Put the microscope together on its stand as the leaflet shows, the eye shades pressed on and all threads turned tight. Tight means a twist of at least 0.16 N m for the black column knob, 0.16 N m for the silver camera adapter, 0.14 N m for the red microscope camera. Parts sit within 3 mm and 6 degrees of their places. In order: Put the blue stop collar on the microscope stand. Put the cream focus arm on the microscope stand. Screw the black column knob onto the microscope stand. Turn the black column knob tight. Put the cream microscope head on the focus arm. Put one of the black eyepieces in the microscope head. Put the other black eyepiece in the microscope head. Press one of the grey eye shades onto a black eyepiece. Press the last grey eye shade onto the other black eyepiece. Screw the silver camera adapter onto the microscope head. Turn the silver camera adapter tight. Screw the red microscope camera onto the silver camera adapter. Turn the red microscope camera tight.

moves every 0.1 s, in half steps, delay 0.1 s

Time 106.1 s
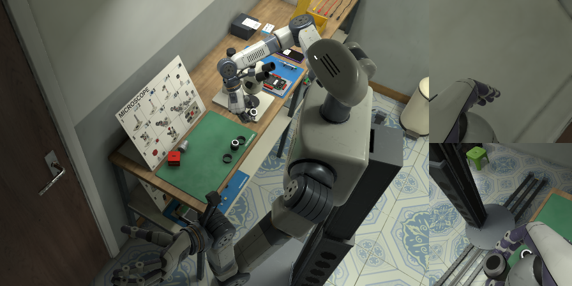C552 R551807529561577521485537408030t516523624i524566625m507568625r490542556l478541551e593735568 L463688329402483500494535594096t515512623i521394624m504394625r487393622l472396602e522788357

R541466541520464502500
R543466542521462501500
R545466543521464501500
R545466543520464502500
R545466545520464502500t504531489r500501500
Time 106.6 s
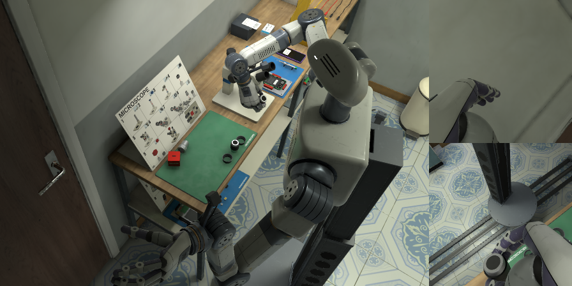C552 R560799540548572550511552415030t516523624i524566625m507568625r490542556l478541551e600729569 L462688329402483500494535594096t515512623i521394624m504394625r487393622l472396602e522788357

R546466548520462502500
R547464554521464501500
R551462558522464502500
R551464563520464502500
R549468566520466502500
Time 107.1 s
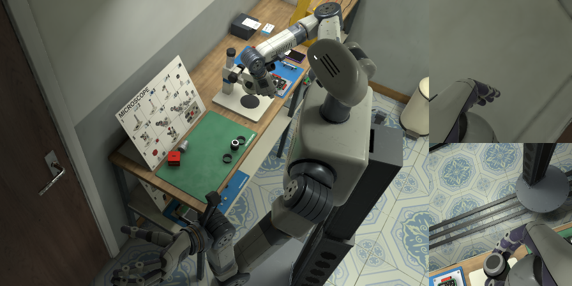C552 R571790554527562574533566432029t516523624i524567625m507568625r490543556l478541551e614721568 L462688329402483500494535594096t515512623i521394624m504394625r487393622l472396602e522788357

R534480564516472500500
R512498554512480500500
R496510537506488501500
R493508519
hold
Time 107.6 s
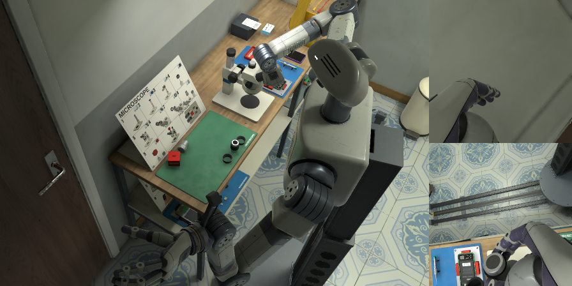C552 R575788567511555583544572446029t516523624i524567625m507568625r490543556l478541551e625714565 L463688329402483500494535594096t515512623i521394624m504394625r487393622l472396602e522788357

R500500500
hold
hold
R498500499498498499500
R493500500497498498500
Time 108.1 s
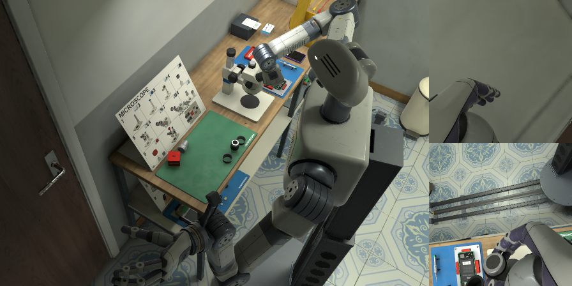C552 R575788568511555583544572447029t516523624i524567625m507568625r490543556l478541551e625714565 L463688329402483500494535594096t515512623i521394624m504394625r487393622l472396602e522788357

R492504502
R491508504
R491510504
R490510506
R487514506
